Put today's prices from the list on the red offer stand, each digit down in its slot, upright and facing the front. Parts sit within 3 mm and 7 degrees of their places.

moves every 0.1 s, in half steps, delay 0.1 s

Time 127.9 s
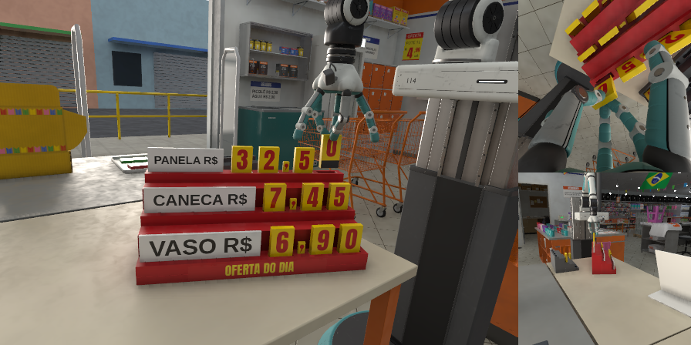C515 R547519428500600500480500598007t500488646i589471645m506510646r494510646l410471645e596370449

R502500502
R502500502
hold
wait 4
R499498506
hold
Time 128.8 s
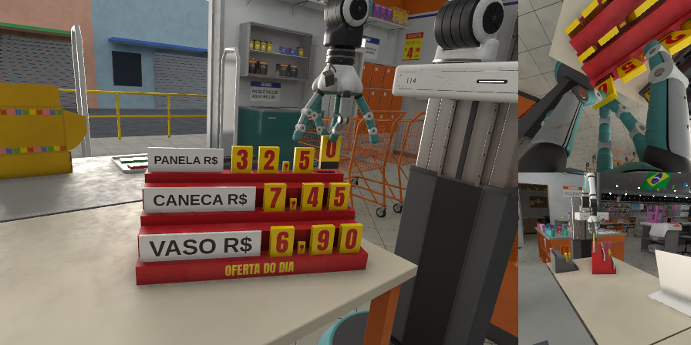C515 R547520428500600500480500598007t500488646i589471645m506510646r494510646l410471645e596370449

hold
Rt500525481m488476481r512479483l500500499
hold
R502500502
R502504500502502502500
R501506496504502503500
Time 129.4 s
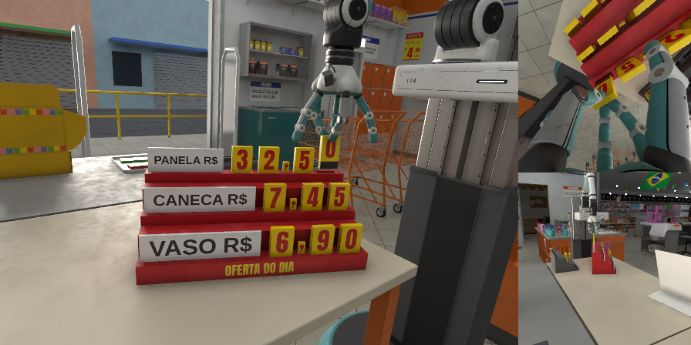C515 R546520428500600500480500598007t500488646i589471645m506509646r494510645l411471645e595370449

R500508498
R500508502
R501508504
R502508502
R502510502
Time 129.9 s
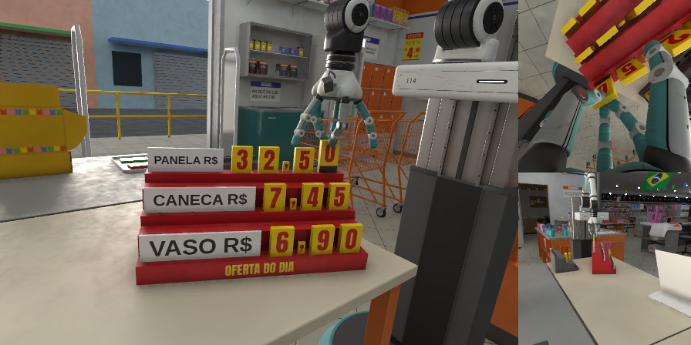C515 R546522428499600502481498598007t500488646i589471645m506509646r494510645l411471645e593371447

R500510502
R502508502
R502508502
R502508502
R500508502
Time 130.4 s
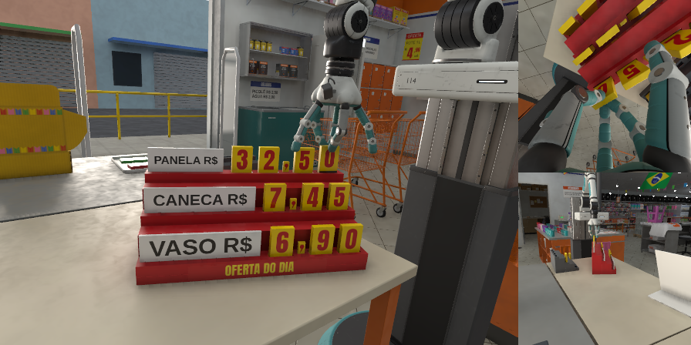C515 R546525428499600502481498598007t500488646i589471645m506509646r494510645l411471645e591373446

hold
R502500502
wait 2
Rt500521486m490481486r510483487
Rt500508495m496492495r504493495
Rt500499500m501500500r499500500
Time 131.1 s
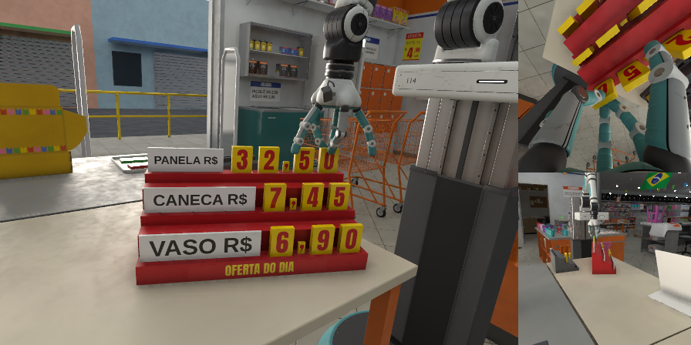C515 R546526428499600502481498598007t500488646i589471645m506509646r494510646l411471645e590373446

R501498504500498500500r500501500
R501496504m500501500r500501500
R502494502t500500499m500501499r500501499
R502486502t500498499i502500499m502502499r498502499l498500499
R502476502t500493500i508497496m505506500r496505500l492497496
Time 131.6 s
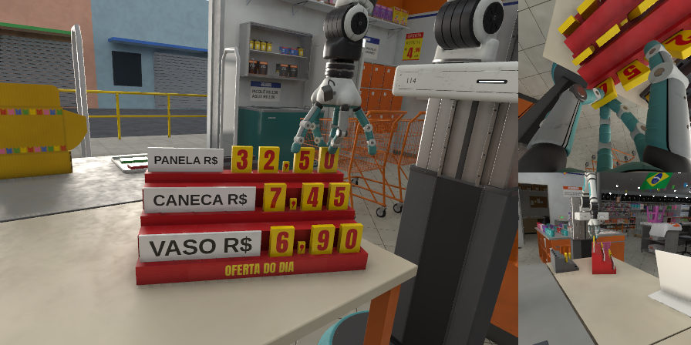C515 R546526428499600502480498598012t500485646i589471645m507512647r492512646l410471645e590373446

R500460502t500489500i515495491m507508500r494507501l485495491
R500444498500498500500t500488500i516495490m508510500r493509501l485495490
R496434485500494500500t500489501i514495490m508510501r492510501l486496490
R488430468500490500500t500489501i509497493m507510501r492510501l490497493
R478430440498486500500t500489500i506498495m507510500r492510500l494498495
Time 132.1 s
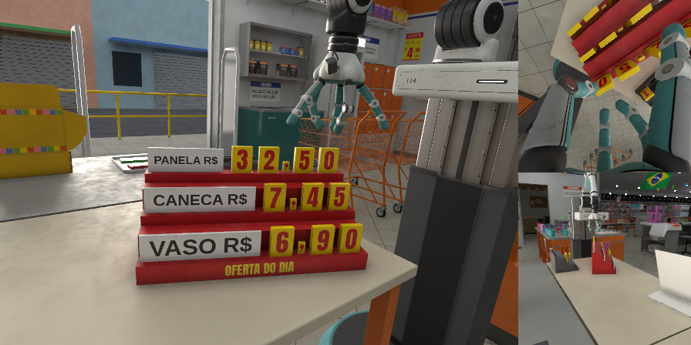C515 R545512425498600502477498597042t500470646i608465634m517523647r484523646l392465633e600368450

R471436417498480498500t500489500m507509500r493510500
R464444404500476498500t500489500i502499498m507510500r493510500l499499499
R461454400498476498500t500489500i501500499m507510500r493510500
R463464402498476500500t500489500m507510500r493510500
R468472411498476500500t500489500m507509500r493510500
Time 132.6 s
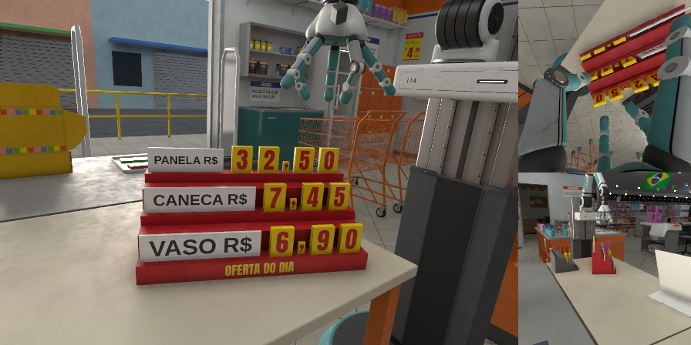C515 R537497403499600501460499591074t500454647i612463630m526536647r474536647l387463629e602368445

R472478424498480500500t500489500m507509500r493510500
R476482436498484500500t500489500m507509500r493510500
R482488451498488500500t500489500m507510500r493509500
R486492466498490500500t500492500m506508500r494508500
R491492479498494500500
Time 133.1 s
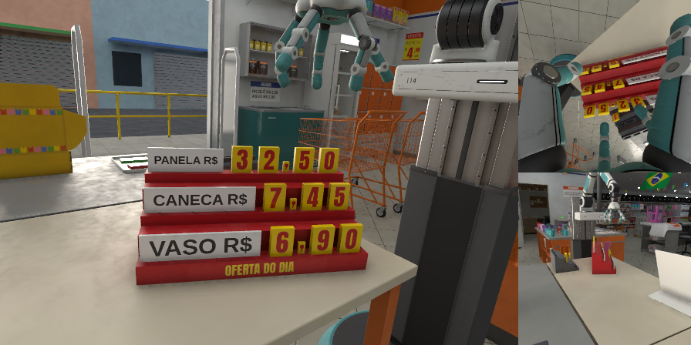C515 R529492381500600501443499582112t500435647i613463629m537551647r463552647l388463629e596373436

R496494487498496500500r498502500
R499496494
hold
R500498502500500500500
hold
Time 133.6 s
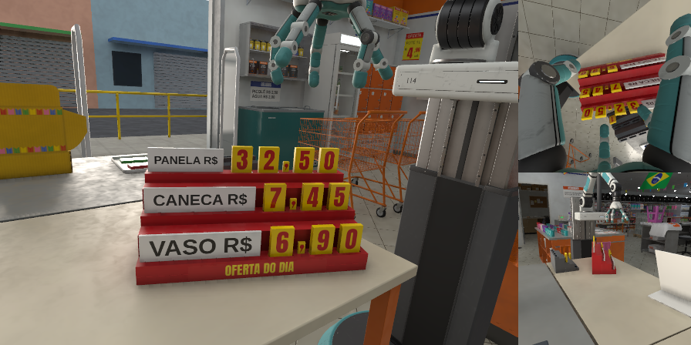C515 R528491378500600500441500581120t500432647i613463629m540555647r460555647l388463629e595374434

hold
hold
hold
hold
hold
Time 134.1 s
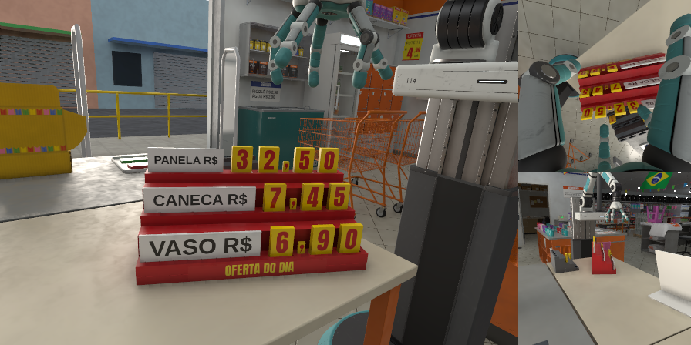C515 R528491378500600500441500581120t500432647i613463629m540555647r460555647l388463629e595374434

hold
hold
hold
hold
hold
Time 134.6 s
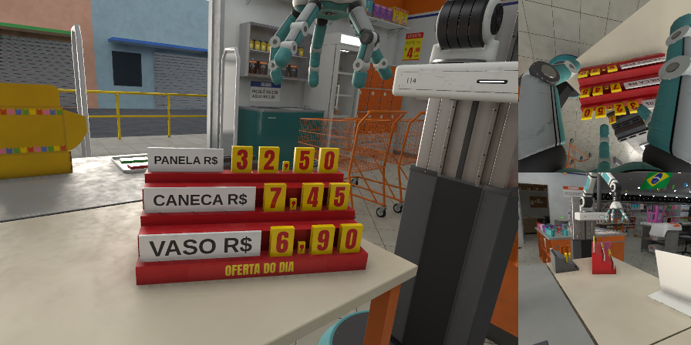C515 R528491378500600500441500581120t500432647i613463629m540555647r460555647l388463629e595374434

done
